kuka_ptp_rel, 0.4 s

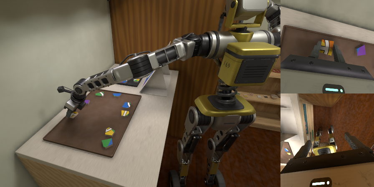R joints 110 34 -65 110 -60 116 -93, 320 -117 1258, 0 0 -100, 0 -100 0, 110. L joints 97 127 -123 56 -76 33 -4, -16 833 913, 18 50 -85, 94 -34 0, 39. Torso joints 484. Base. Camera -667 501 1441, 84 -5 -54, -6 -100 0

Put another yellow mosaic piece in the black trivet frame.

L: PTP_REL {A1 -7.75, A2 3.36, A3 3.25, A4 22.65, A5 -7.67, A6 -4.27, A7 3.89}
L: GRIP(30.2)
